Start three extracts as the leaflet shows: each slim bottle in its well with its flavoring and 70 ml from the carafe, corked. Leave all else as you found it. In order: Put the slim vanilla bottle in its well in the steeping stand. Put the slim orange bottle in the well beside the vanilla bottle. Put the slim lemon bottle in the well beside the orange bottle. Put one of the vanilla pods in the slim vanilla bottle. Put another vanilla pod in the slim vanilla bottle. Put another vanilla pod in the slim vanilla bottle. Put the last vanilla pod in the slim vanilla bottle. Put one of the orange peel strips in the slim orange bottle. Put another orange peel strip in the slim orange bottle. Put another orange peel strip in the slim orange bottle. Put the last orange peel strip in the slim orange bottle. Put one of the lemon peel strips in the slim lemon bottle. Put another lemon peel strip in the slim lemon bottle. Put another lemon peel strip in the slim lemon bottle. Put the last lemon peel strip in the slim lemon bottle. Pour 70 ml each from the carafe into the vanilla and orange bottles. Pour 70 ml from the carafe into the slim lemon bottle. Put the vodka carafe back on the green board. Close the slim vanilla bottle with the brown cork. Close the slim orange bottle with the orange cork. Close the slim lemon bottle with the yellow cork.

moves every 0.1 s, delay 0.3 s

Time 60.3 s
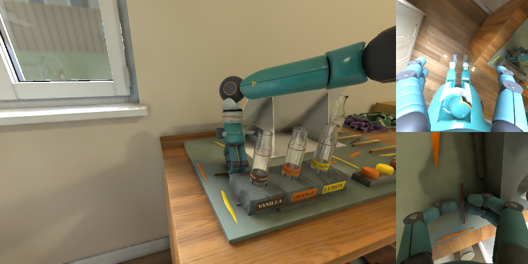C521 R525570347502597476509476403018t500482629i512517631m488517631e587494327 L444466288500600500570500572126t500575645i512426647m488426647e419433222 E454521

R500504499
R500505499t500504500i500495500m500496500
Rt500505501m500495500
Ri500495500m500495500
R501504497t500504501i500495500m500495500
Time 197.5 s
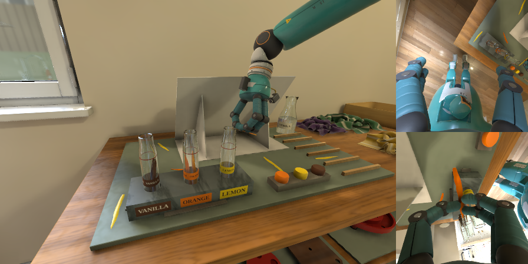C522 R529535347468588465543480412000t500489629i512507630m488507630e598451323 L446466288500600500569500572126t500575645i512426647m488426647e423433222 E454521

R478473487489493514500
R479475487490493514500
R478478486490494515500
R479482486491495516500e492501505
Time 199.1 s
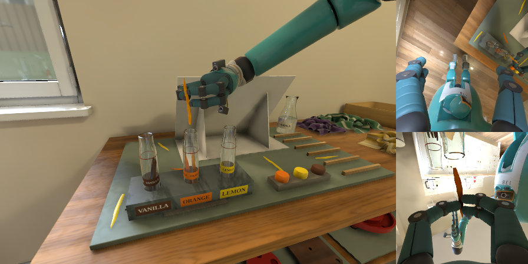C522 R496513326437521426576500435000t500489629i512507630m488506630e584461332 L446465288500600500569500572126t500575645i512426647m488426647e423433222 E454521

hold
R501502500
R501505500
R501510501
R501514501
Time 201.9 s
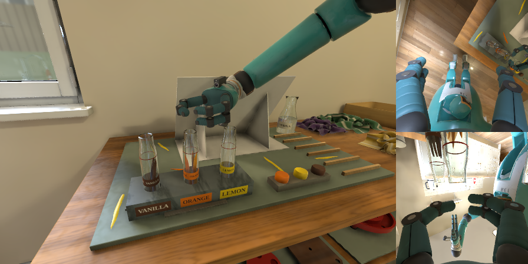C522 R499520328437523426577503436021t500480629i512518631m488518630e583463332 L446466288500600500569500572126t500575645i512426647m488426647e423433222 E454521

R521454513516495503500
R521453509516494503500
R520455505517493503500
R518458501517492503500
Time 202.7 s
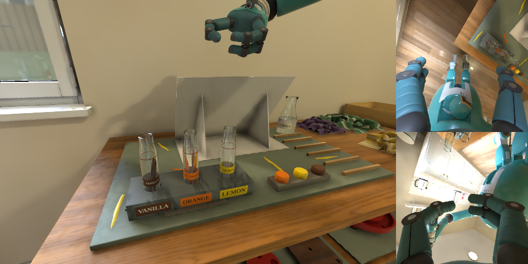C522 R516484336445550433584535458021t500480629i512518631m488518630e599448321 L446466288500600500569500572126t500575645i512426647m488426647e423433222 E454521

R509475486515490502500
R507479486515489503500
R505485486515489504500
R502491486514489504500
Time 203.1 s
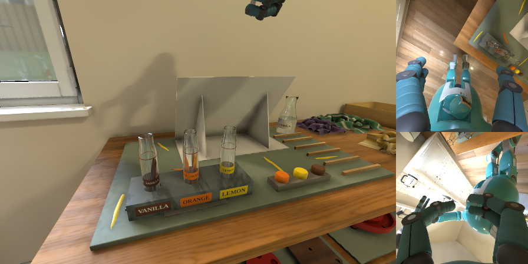C522 R521469331453565441587547483021t500480629i512518631m488518630e603445317 L446466288500600500569500572126t500575645i512426647m488426647e423433222 E454521

R499499488514488504500
R496506492514487504500
R492514496513487504500
R489520500513487504500
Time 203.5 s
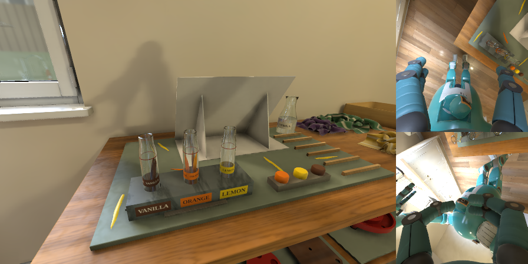C522 R523464326458574448585553506021t500480629i512518631m488518630e605444315 L446466288500600500569500572126t500575645i512426647m488426647e423433222 E454521

R487526505513487504500
R485530509512487503500
R483533512512486502500
R482536515512486502500e484500510
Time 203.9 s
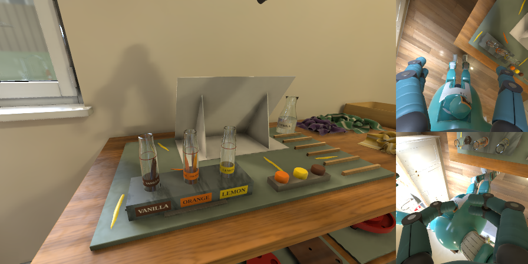C522 R519471325463582456578553533021t500480629i512518631m488518630e603444317 L446466288500600500569500572126t500575645i512426647m488426647e423433222 E454521

R482538517512486501500
R481539518512485500500
R481541519511485499500
R481541520511485499500
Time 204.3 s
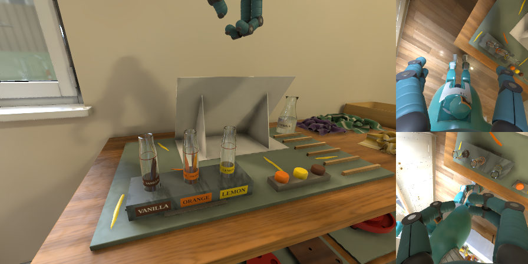C522 R512487331469588464567547558021t500480629i512518631m488518630e596444322 L446466288500600500569500572126t500575645i512426647m488426647e423433222 E454521

R481542520511485498500
R482544520510485498500
R482546519510485497500e469510513
R482547518510485496500
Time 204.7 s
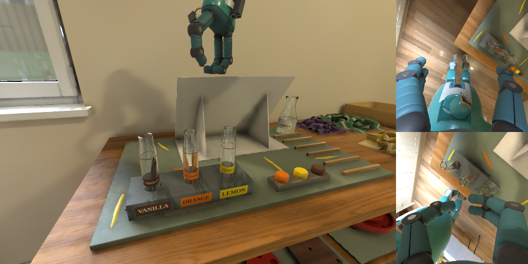C522 R504505340478594473551535579021t500480629i512518631m488518630e584448329 L446465288500600500569500572126t500575645i512426647m488426647e423433222 E454521

R483547516509486496500
R485549515507487496500
R487551512506488496500
R489552509505490496500
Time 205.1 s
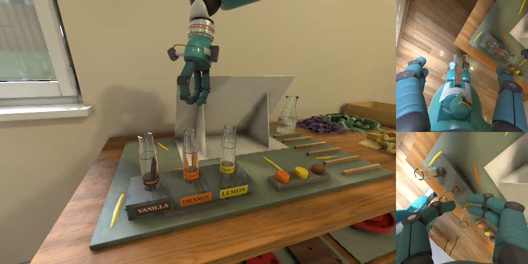C522 R496525348488598483532520592021t500480629i512518631m488518630e570454334 L446465288500600500569500572126t500575645i512426647m488426647e423433222 E454521

R492547506504493497500e477519503
R494541504503495498500
R496528502502497499500
R499518500
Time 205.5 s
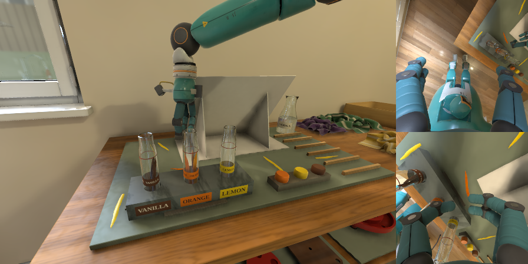C522 R492547353497599489517511598021t500480629i512518631m488518630e558464337 L446465288500600500569500572126t500575645i512426647m488426647e423432222 E454521

R500508500
R500502500501500500500
hold
hold
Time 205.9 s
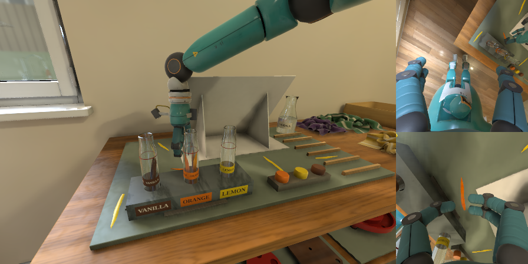C522 R490558354499600491513509599021t500480629i512518631m488518630e554468337 L446465288500600500569500572126t500575645i512426647m488426647e423433222 E454521

R500504500
R500509500
R500516500
R500520500500501501500
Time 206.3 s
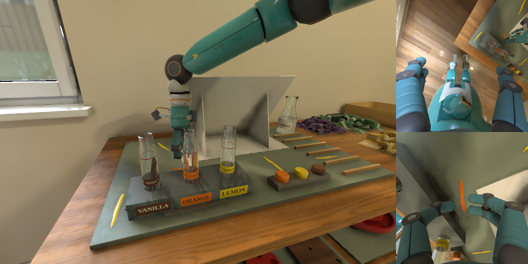C522 R490559354499600492513508599021t500480629i512518631m488518630e554468337 L446465288500600500569500572126t500575645i512426647m488426647e423433222 E454521

R500521499
R500517499
R500513499
R499507499
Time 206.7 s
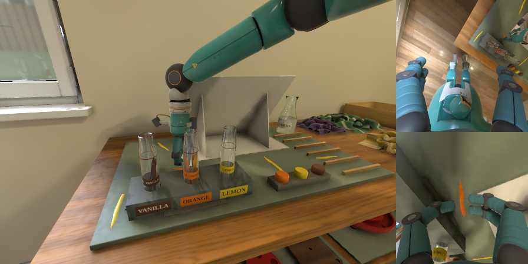C522 R490566354499600492514508599021t500480629i512518631m488518630e553473337 L446465288500600500569500572126t500575645i512426647m488426647e423433222 E454521

R500503500
hold
hold
hold
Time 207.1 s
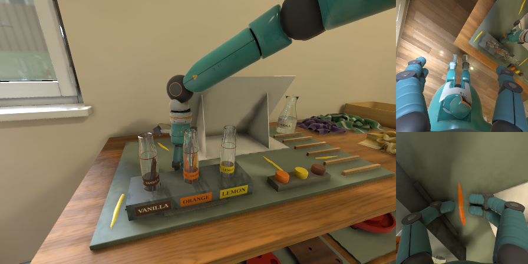C522 R490571354499600492514508599021t500480629i512518631m488518630e552475337 L446465288500600500569500572126t500575645i512426647m488426647e423433222 E454521

R500503500
R500505500t500505500i500496500m500496500
Rt500506501i500496501m500496501
Rt500505500i500496501m500496501
Rt500504500i500496501m500496501
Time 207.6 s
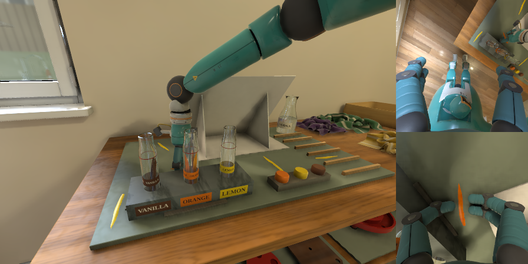C522 R490571354498600493514508599020t500480629i512517630m488517630e552475337 L446465288500600500569500572126t500575645i512426647m488426647e423433222 E454521

Rt500503500i500496501m500496501
Rt500503500i500496501m500496501
R500504497t500504500i500495501m500496501
Ri500495500m500495500
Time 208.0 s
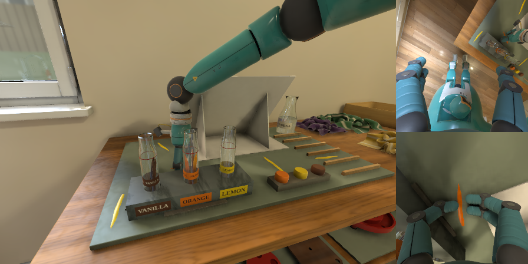C522 R490571355498600493514507599009t500487630i512512630m488514630e552475337 L446466288500600500569500572126t500575645i512426647m488426647e423433222 E454521

Rt500504500i500495500
Rt500502500i500499500m500495500
Rt500501498i500499499m500501500
Rt500503497i500497498m500499499
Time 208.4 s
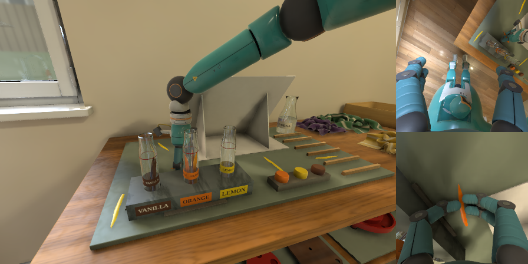C522 R490571354499600493514507599002t500490630i512507631m488510630e551475337 L446466288500600500569500572126t500575645i512426647m488426647e423433222 E454521

hold
R500500498m500498500
R500496499t500504498
R500491500
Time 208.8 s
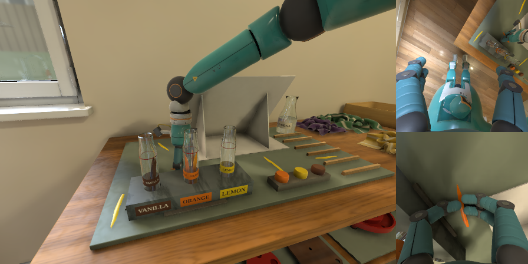C522 R490571354498600493514507599001t500490630i512507630m488510629e551475337 L446465288500600500569500572126t500575645i512426647m488426647e423433222 E454521

R500487501
R500491501
R500497500
hold
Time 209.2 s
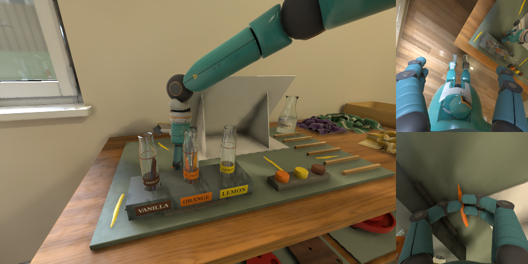C522 R490568354498600492514508599000t500491630i512507630m488510630e553473337 L446465288500600500569500572126t500575645i512426647m488426647e423432222 E454521

hold
R500496500500500501500
R500490500500499504500
R500480500499498508500
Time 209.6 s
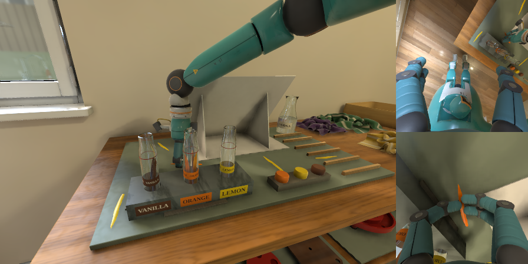C522 R490567354498600492514508599000t500491630i512507630m488510630e553473337 L446465288500600500569500572126t500575645i512426647m488426647e423433222 E454521

R501471499498497511500
R501464498499497514500e532480497
R501459497499497517500
R502456496500496518500
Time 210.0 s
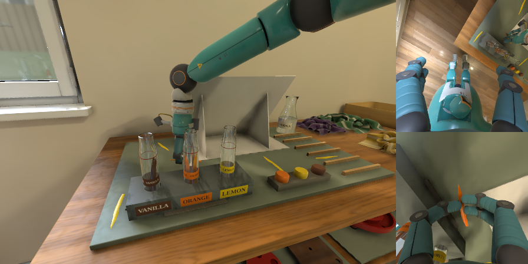C522 R490560354490599491512510599000t500491630i512507630m488510630e560469337 L446465288500600500569500572126t500575645i512426647m488426647e423433222 E454521

R504457494501496517500
R504455493502496517500
R504455491503496517500
R505455489504496517500
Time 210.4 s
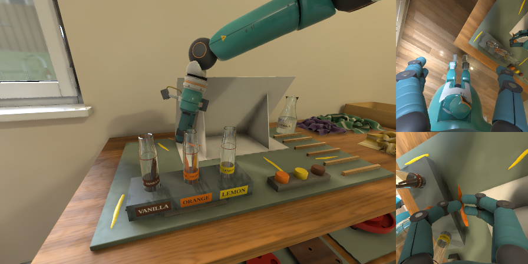C522 R490540352464593491502511599000t500491630i512507630m488510630e577461334 L446466288500600500569500572126t500575645i512426647m488426647e423433222 E454521

R507455487504496517500
R508456485505497517500
R508457483506497517500
R508458481507498516500
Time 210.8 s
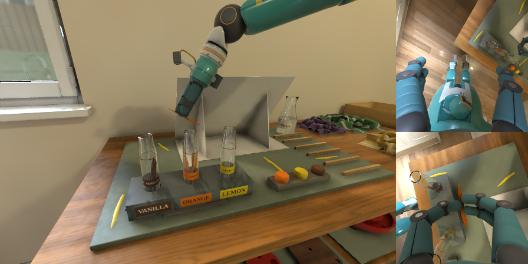C522 R491522348444583493496505600000t500491630i512507630m488510630e594454326 L446466288500600500569500572126t500575645i512426647m488426647e423433222 E454521

R508460479507499516500
R508464478508501516500
R508469479508503515500e526491469
R508478482507506513500
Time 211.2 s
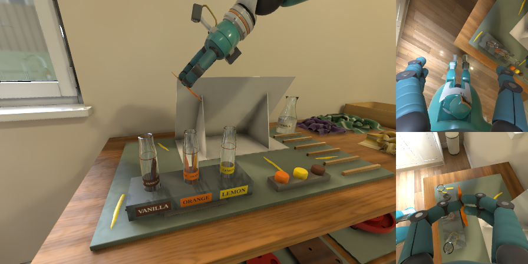C522 R495500340424565500493491599000t500491630i512507630m488510630e608446314 L446466288500600500569500572126t500575645i512426647m488426647e423433222 E454521

R506486486505508511500
R504494493503507507500
R502500499501505504500t500502499m500498499
R502502502500503503500
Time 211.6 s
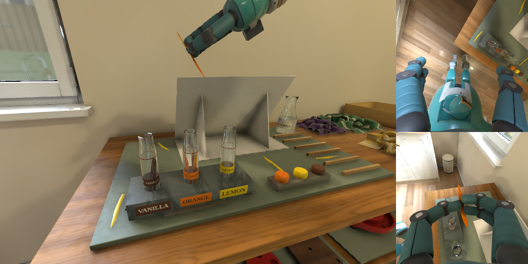C522 R498489332413548514504480598000t500491630i512507630m488510630e617442301 L446465288500600500569500572126t500575645i512426647m488426647e423433222 E454521

R503501504500504503500
R503501504501505503500
R501505501500504502500e480467494
R500513504498506503500e476473502
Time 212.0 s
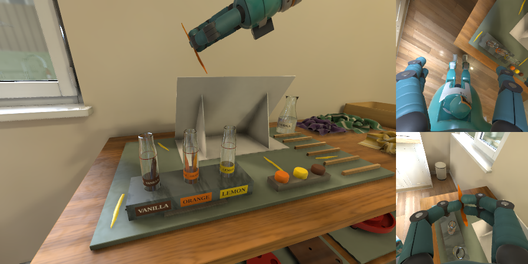C522 R499489332412543519511479597000t500491630i512507630m488509630e617437298 L446465288500600500569500572126t500575645i512426647m488426647e423433222 E454521

R502521510497509504500e477485511
R503530512495510505500e483503521
R501537507493508507500e492524530
R497537499492504510500t500503498i500497499
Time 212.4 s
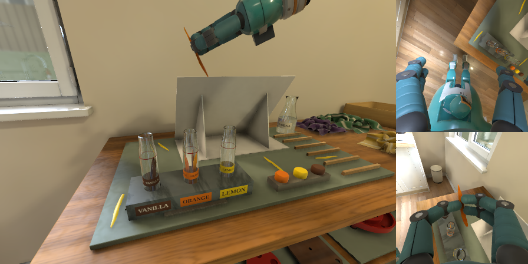C522 R500492335412539527520481596000t500491630i512507630m488509630e608426299 L446465288500600500569500572126t500575645i512426647m488426647e423432222 E454521

R492531491493498511500
R489522486495494510500
R489514485497492509500
R492506488499493506500
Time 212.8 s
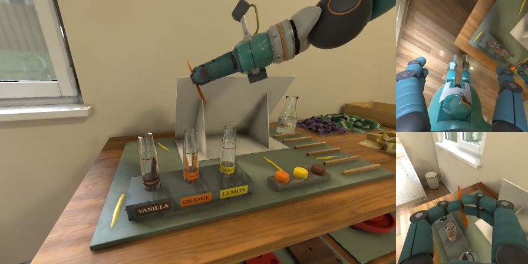C522 R499507336410532531530493595000t500491630i512506630m488509630e607441312 L446466288500600500569500572126t500575645i512426647m488426647e423433222 E454521

R495503492500494503500
R497500496
R499500499500499501500
hold
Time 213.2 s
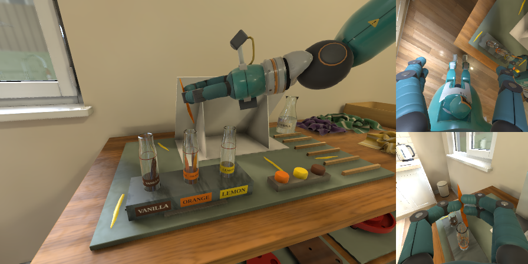C522 R495512330404522520520500598000t500491630i512506631m488509630e608452316 L446465288500600500569500572126t500575645i512426647m488426647e423433222 E454521

hold
R500502499
R499505498
R500510497
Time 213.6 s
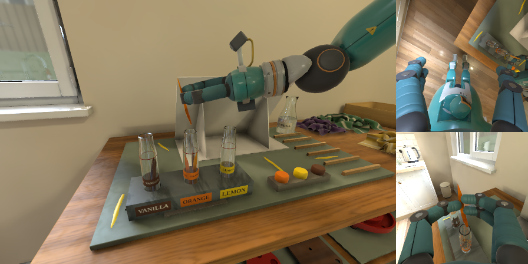C522 R495512330404521518518500598000t500491630i512506631m488509630e608452316 L446465288500600500569500572126t500575645i512426647m488426647e423433222 E454521

R501515498
R501518499
R501517500
R501513501
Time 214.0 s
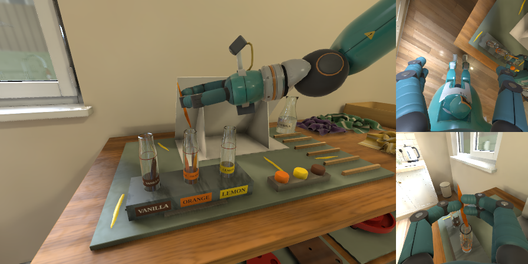C522 R495516329404521518518500598000t500491630i512506631m488509630e608457317 L446466288500600500569500572126t500575645i512426647m488426647e423433222 E454521

R501509501
Rt500500498i500501499m500501500
R500501500t500494499i500507500m500506500
R500500500t500490500i500511500m500509500
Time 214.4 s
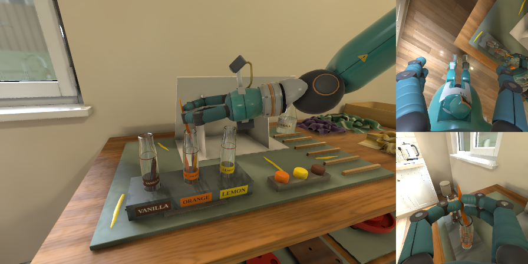C522 R495522329404521518518500598000t500491630i512506631m488509630e609463318 L446466288500600500569500572126t500575645i512426647m488426647e423433222 E454521

Ri500511501m500508501
hold
Ri500503500
hold
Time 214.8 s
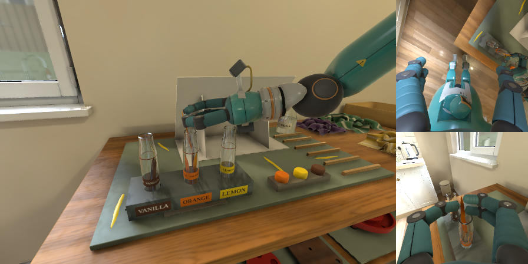C522 R495523329404521518518500598014t500484629i512514630m488515630e609463318 L446465288500600500569500572126t500575645i512426647m488426647e423433222 E454521

hold
hold
R504498501501500499500t500497500i500504500m500503500
R509496502503499497500t500489501i500512500m500512500
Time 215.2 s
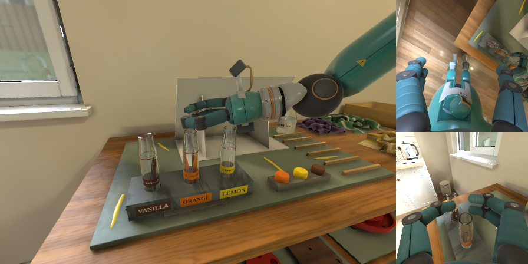C522 R495523329404521518518500598021t500480629i512518631m488518631e609463318 L446465288500600500569500572126t500575645i512426647m488426647e423433222 E454521

R517492505506497494500t500484505i500520509m500520509
R524488508508496491500t500481513i500521515m500521515
R529486510510496489500t500476514i500522513m500523513
R532485511511496487500t500476510i500519507m500519507
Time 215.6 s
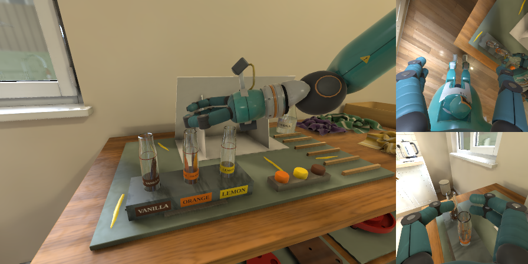C522 R498522329404523517517496598034t500474630i512525631m488525631e609455316 L446465288500600500569500572126t500575645i512426647m488426647e423433222 E454521

R530485509510496488500t500483504i500515502m500515502
R525486507508497489500
R518490505506498492500t500496500
R511493503503499496500i500502500m500502500
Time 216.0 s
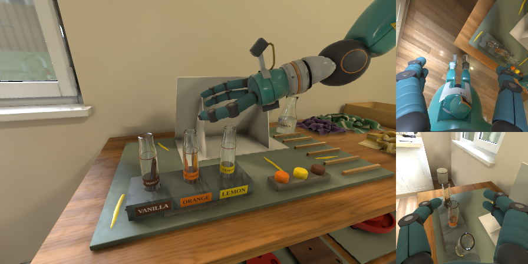C522 R511515334409537516509479597090t500445646i512553646m488553647e604431306 L446465288500600500569500572126t500575645i512426647m488426647e423433222 E454521

R505497501501499498500
hold
hold
B500500501
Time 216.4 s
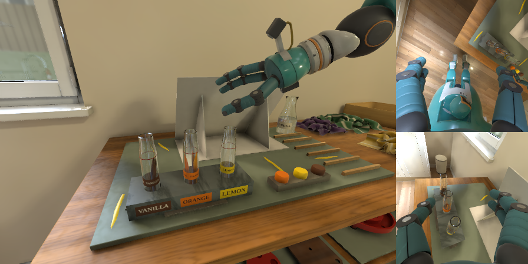C522 R518511335412545516504472596102t500439646i512559647m488559647e600422301 L446466288500600500569500572126t500575645i512426647m488426647e423433222 E454521

B503501509
B507503524
B512506541
B516508555
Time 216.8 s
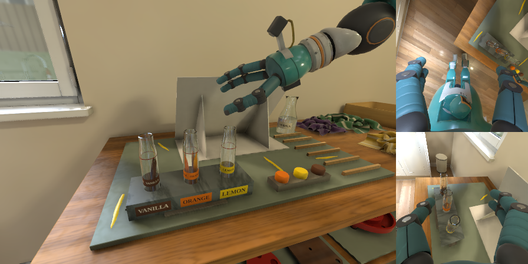C522 R518511335412545516503471596103t500439646i512559647m488559647e599422302 L446465288500600500569500572126t500575645i512426647m488426647e422433221 E454521

B518510563
B519510566
B518510564
B516508558
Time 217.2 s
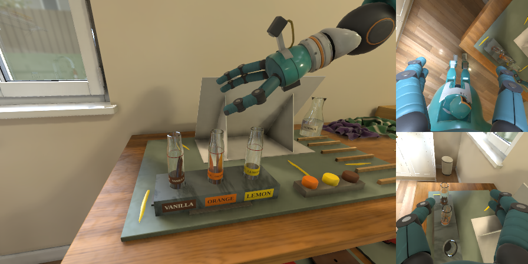C521 R507511335411545512498472596103t500439646i512559647m488559647e588421307 L438465284500600500565500576126t500575645i512426647m488426647e417432214 E454521

R501500500 B513506546
B509504530
B504502514
B503501510
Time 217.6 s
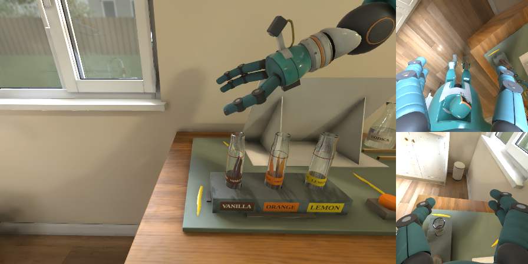C521 R510512335412545512499472596103t500439646i512559647m488559647e592423305 L440467285500600500566500575126t500575645i512426647m488426647e419434216 E454521

B506501521
B511501538
B516502553
B519502562
